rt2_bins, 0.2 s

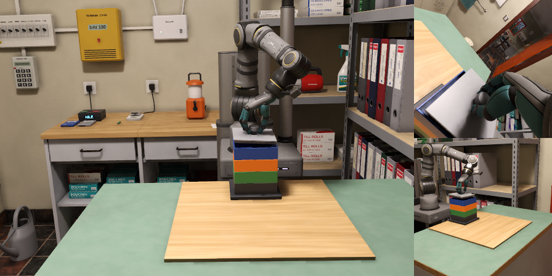R 396 1 192, -6 -5 -100, 2 -100 5, 18, tips 13 25 104, 18 55 105, 4 55 105. Base. Camera 1548 -87 467, -97 -4 -25, -4 100 -3

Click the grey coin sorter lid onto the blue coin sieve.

0 130 128 125 128 128 128 244 128 128 128 128 128 128 128 128 128 128 128 128
